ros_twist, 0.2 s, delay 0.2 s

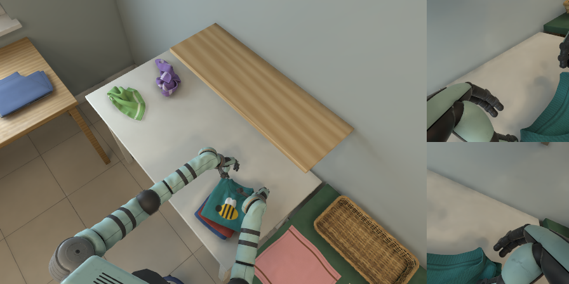R 669 -37 60, 9 37 -93, 93 -36 -6, 48, tips 14 10 104, 17 70 105, 3 70 105. L 693 103 65, -10 -28 -95, -99 13 6, 39, tips 12 -13 105, 18 -66 105, 4 -65 105. Base. Camera 187 -161 1276, 41 30 -86, 59 -80 0

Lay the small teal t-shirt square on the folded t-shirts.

right_twist: {linear: {x: 0.020, y: 0.002, z: 0.007}, angular: {x: 0.00, y: 0.00, z: 0.00}}
right_gripper: {position: 0.058}
right_thumb: {thumb_x: 0.000, thumb_y: 0.000, thumb_z: 0.000}
right_index: {index_x: 0.000, index_y: 0.000, index_z: 0.000}
right_middle: {middle_x: 0.000, middle_y: 0.000, middle_z: 0.000}
left_twist: {linear: {x: 0.003, y: -0.004, z: 0.010}, angular: {x: 0.00, y: 0.00, z: 0.00}}
left_gripper: {position: 0.040}
left_thumb: {thumb_x: 0.000, thumb_y: 0.000, thumb_z: 0.000}
left_index: {index_x: 0.000, index_y: 0.000, index_z: 0.000}
left_middle: {middle_x: 0.000, middle_y: 0.000, middle_z: 0.000}
cmd_vel: {linear: {x: 0.000, y: 0.000}, angular: {z: 0.00}}
